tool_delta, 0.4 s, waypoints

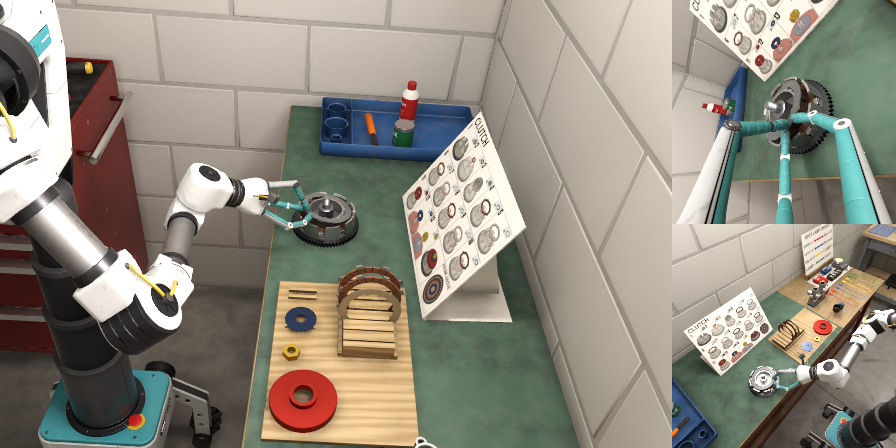R -7 904 1133, 73 50 46, -42 87 -27, 13, tips 0 3 195, 14 11 200, -14 11 200. Base. Camera 977, 4 64 77, 100 -7 0

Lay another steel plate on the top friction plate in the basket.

R500501501500500500499t500501500i500498500m500498500 B500500500
